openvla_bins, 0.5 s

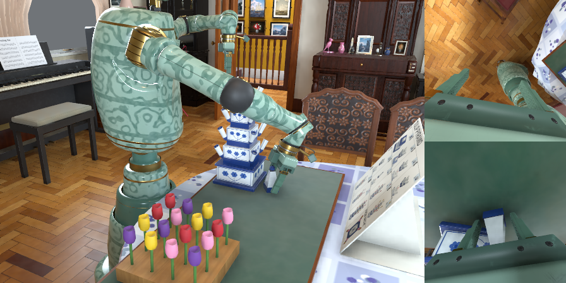R 195 142 1177, -35 89 28, 15 35 -93, 64. L 71 -334 1643, -1 94 34, 4 34 -94, 110. Base. Camera 568, 1 -94 -34

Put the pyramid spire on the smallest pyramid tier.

128 124 126 128 128 128 69 128 128 128 128 128 128 255 128 128 128
